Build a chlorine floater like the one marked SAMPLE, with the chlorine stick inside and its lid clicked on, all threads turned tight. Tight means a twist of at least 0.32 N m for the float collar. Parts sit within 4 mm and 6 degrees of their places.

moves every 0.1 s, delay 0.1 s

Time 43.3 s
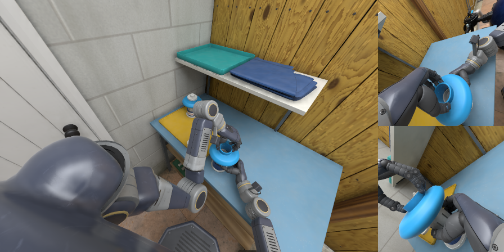C546 R543643329422509562563499578053t516512624i521580625m504581625r488585622l472580609e554634200 L542620329499600501400499504051t515487624i521421626m504421625r488428621l473426609e500622283

L500501498499504500500
L500501498500504500500
L501501498500504499500t502470494i499516497e495502504
L500501498500504499500e494502505
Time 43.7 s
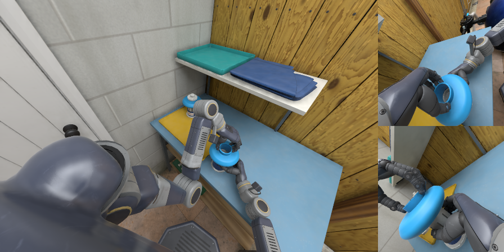C546 R543643329422509562563499578053t516512624i521580625m504581625r488585622l472580609e554634200 L542620329499600500400499509051t515487624i521421626m504421625r488428621l473426609e497623287

L500501499500504500500e495501506
L501501499500504500500e494501506
L501501499500504499500e493501506
Ri499481497l501498500 L500501498500504499500t501469493i499517497m500509499r500501500e493501506
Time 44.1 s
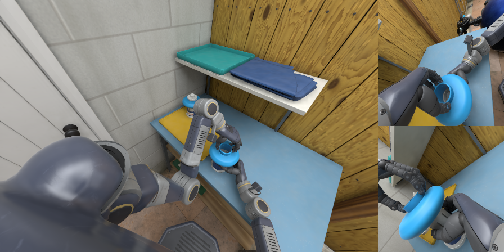C546 R543643329422509562563499578053t515512624i521580625m504581625r488585622l472580609e554634200 L542620329499600500401499514051t516487624i521421625m504421625r488429621l473426609e495623289

L500501498500506499500e492501508
L501501498500514500500e482499522
L500501498500525500500e473495536
L499501498499530500500t500470494i499516497m501509498r500500501e472490540
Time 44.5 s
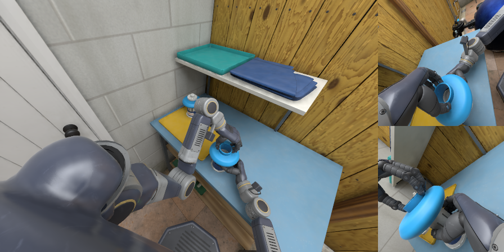C546 R543643329422509562563499578053t515512624i521580625m504581625r488585622l473580609e554634200 L542620329500600501403499526051t516487624i521421625m503421626r487429621l473426609e490623295

L499501498499536499500e474482544
L499501497499545499500e475471549
L498502498499550500500t499471494i500515497r500498500e479460551
L498502499499551500500t499472495i500514498m501508499e486451549
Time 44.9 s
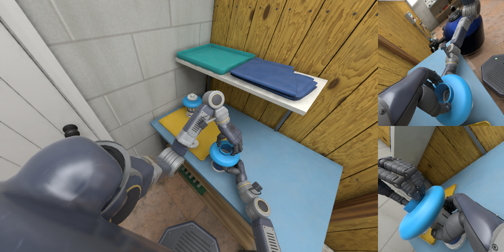C546 R543642329422509562563499578053t515512624i521580625m504580625r488585622l473580609e555634200 L542619329500600501424499565051t516488624i520421625m504421626r487428622l473426609e479615314

L498502499499538500500t499486498i500507499m501504499r500499500e492459535
L499501499499518500500t500499500i499500500m500499500r500501500e496477517
L499500498t500501500i499498500m500498500r500499500l500498500
L499500498499500499500t500502500i500497500m500497500r500498500l500496500e496495504
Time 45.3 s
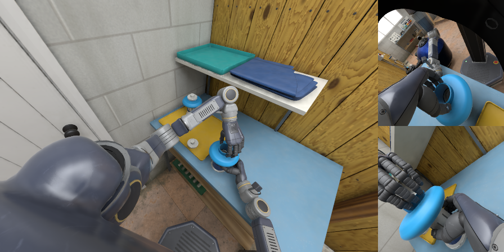C546 R542643329422509562562499578053t515512624i521580625m504580625r488585622l473580609e554634200 L541620329500600501475499597052t516489624i521422625m504421626r487427622l473426609e475599329

L500499498499495499500t500502500i500496500m500496500r500496500l500495500e491496504
L500499498500488500500t499503500i500494500m500494500r500490500l500489500e486497504
L500499498500484500500t498501500i500496500m500496500r500489500e483498503
L500499499500484500500t498499500e482498503
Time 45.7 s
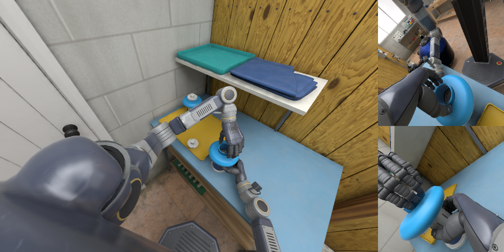C546 R542643329422509562562499578053t515512624i521580625m504580625r488585622l473580609e554634200 L541620328500600500468500595063t516494624i520417625m504416626r487422622l472419610e471597330

L500500499500484500500t499497500i501500500l500498500
L500500499500483500500
L500500499500475500500t500496500e482511494
L500499499500462500500
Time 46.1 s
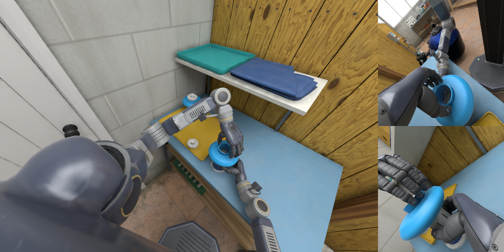C546 R542643329422509562562499578053t515512624i521580625m504580625r488585622l473580609e554634200 L541620328500600500446500584065t514494624i521415625m504414626r487414622l472412610e465599330

L500499499500454500500t501496500
L501499499500451500500t501496500
L502500499500450500500t502496500
L502500499501450500500
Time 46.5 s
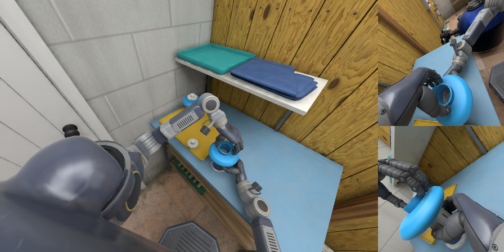C546 R542643329422509562562499578053t515512624i521580625m504580625r488585622l473580609e555634200 L542620329499600500406499535063t514492624i521415625m504414626r487414622l472412610e455607324

Rt503538490i500481497m500489498l500497500 L501499500501451500500
L501499500500451500500
L501500500500450500500
L501500501501450500500e525501500
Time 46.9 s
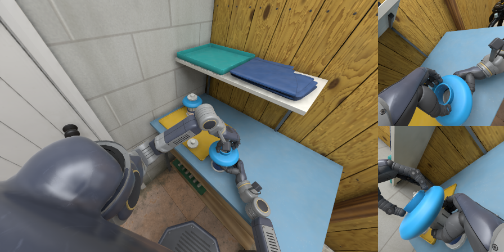C546 R542643329422509562562499578053t515512624i521580625m504581625r488585622l472580609e554634200 L542620329500600500407500463062t515491624i521415625m504414626r487414622l472412610e455614318

L500500501501450500500
L499500501500450501500
L499500500500460501500
L502498498501476500500e520483514
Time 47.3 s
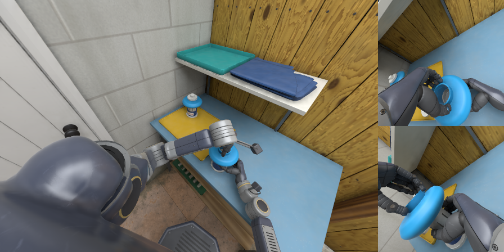C546 R542643329422509562562499578053t515512624i521580625m503581625r488585622l472580609e554634200 L542620330501600499457500410061t515490624i521415625m504414626r487414622l472412610e468614317

L501498498500485501500t501499500e502455539
L497500501500487502500t500501500e497448541
L496501502500487501500t500502500e501455529
L498501499499487500500t499502500e505462520
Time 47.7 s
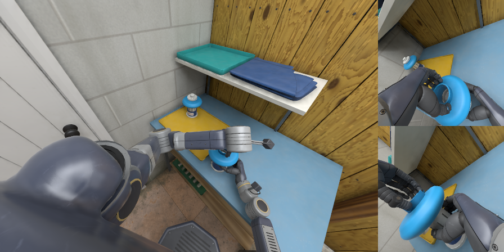C546 R542643329422509562562499578053t515512624i521580625m503581625r488585622l472580609e554634200 L542620330500600501485501401060t516490624i521415625m504414626r487414622l472412610e472600329

L499499499499487500500e508465515
L500499499500487500500e509467512
L500500499500479500500e517453512
L499499500500465500500e530437508
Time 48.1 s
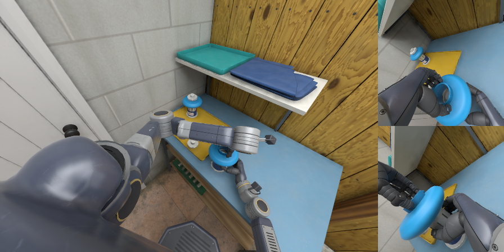C546 R542643329422509562562499578053t515512624i521580625m503581625r488585622l472580609e554634200 L542620330500600500504500400062t515491624i521415625m504414626r487414622l472412610e474584336

L499498500500466500500t500494500i500509500m500509499r500508500l500506500e528446502
L499498499500481500500i500510500m500511499r500510500l500509500e515471499
Li500505500m500505500r500505499l500509499
Lt501491500i500503500m500501500r500504499l500504499
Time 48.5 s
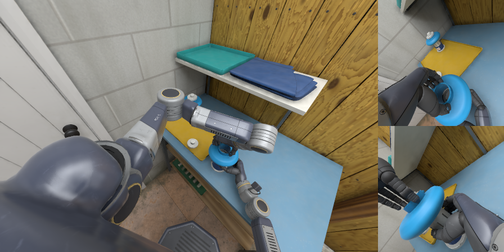C546 R542643329422509562562499578053t515512624i521580625m503581625r488585622l472580609e554634200 L541620330500600501544501410054t515489624i521420626m504420625r487421622l472418610e484564338

Lt502473495i499512498m500505498r500502500
Lt504457488i499521496m501511497
Lt505454485i499525494m501514496
L500499499500511500500t505455484i499528493m501517496r500502500l500502500e494483503
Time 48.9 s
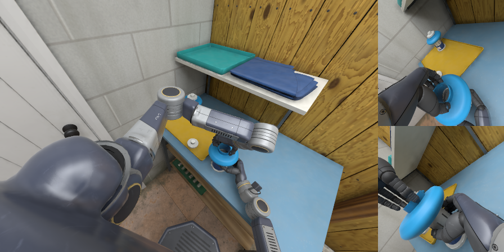C546 R542642329422509562562499578053t515512624i521580625m503581625r488585622l472580609e554634200 L542619330500600500544500410051t515486624i521420626m504419625r487424622l472423609e484563338

L500499499500531500500t504456485m500517496r500503500l500503500e481460505
L500499499500545500500t502459487i498526494e469462506
L499500498500549500500t501463489i499522495m501515497
L500500498500550500500t500468492i499519497m501513498r501505499
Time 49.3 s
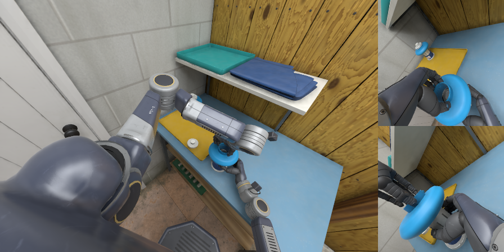C546 R542643329422509562562499578053t516512624i521580625m503581625r488585622l472579609e554634200 L542620330500600500507500400050t517485624i521420625m503419625r487426622l472425609e477552339

L500500498500551500500t500472494i499517497m501511498r501504499
L500500497500551499500t499476495i499515498m501510498r500503499e446497498
L500500497500550499500t499478496i499514498r500501500
L500500497500546499500m501509498e460493493
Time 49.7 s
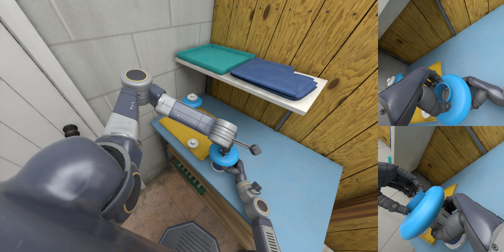C546 R542643329422509562562499578053t516512624i521580625m503581625r488585622l472579609e554634200 L542620329499600500437499422051t516486624i521420625m503420625r487427622l472425609e456549341

L500500498500539499500t499475495i499516498m501510498
L500500498500535499500t500469493i500518497m501511498r501502499
L500500498500533500500t501465491i500520496m502512497
L500499498500532500500t501464490i499520496r500503499
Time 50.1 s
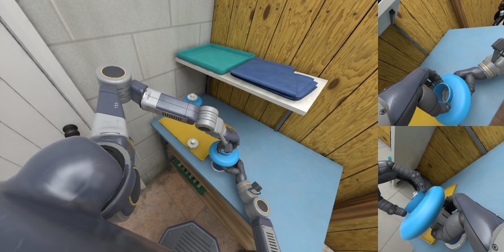C546 R542643329422509562562499578053t516512624i521580625m503581625r488585622l472579609e554634200 L542620329499600500404499472051t515486624i521421625m503420625r487427622l472425609e443546338

L501499498500531499500t501465491e492536502
L500499498500533499500e496559502
L499500498500539499500t500466492i499519497e506561501
L499500498500545499500t500468492i499518497m501511498
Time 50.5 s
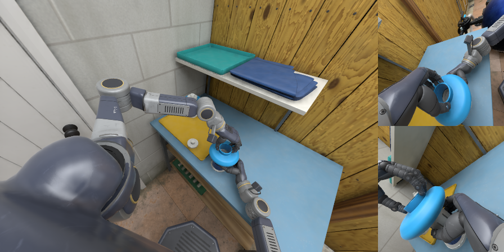C546 R543643329422509562563499578053t516512624i521580625m503581625r488585622l472579609e554634200 L541620329499600500402499519051t515486624i521421625m504420625r487428621l472425609e440559338

L499500497500548500500t500469493i499517497r501502500
L499500497500550500500t500470493e540510506
L499500497500551500500t499471494i499516497m501510498
L499500497500548500500t499478496i499512498m500508498r500501500e547495504
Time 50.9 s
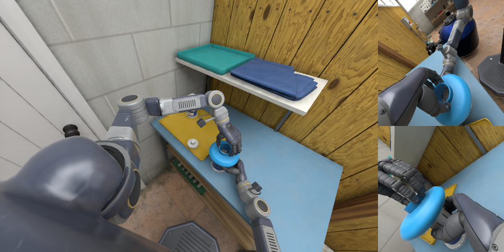C546 R543643329422509562563499578053t516512624i521580625m504581625r488585622l472579609e554634200 L541620329500600500436500577051t515487624i522421625m504420625r487428622l472425609e451571340

L499500497500531500500t500492500i500504500m500502500
Lt501500500i500499500m500499500r500499500l500499500
Lt500501500i500497500m500497500r500497500l500497500
L499500498500496501500t500501500i500496500m500496500r500496500l500496500
